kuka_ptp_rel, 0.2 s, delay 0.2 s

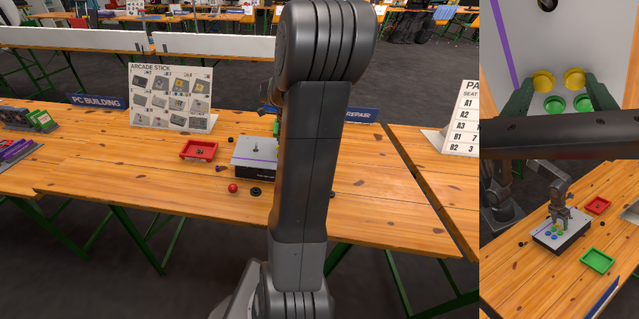R joints -28 29 84 1 66 -79, 512 166 86, -1 1 -100, 96 28 0, 67. Torso joints 380. Base. Camera -94 38 569, 67 33 -67, 45 -90 0

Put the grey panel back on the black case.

PTP_REL {A1 0.02, A2 0.27, A3 0.49, A4 0.01, A5 -0.75, A6 -0.04}
GRIP(61.4)
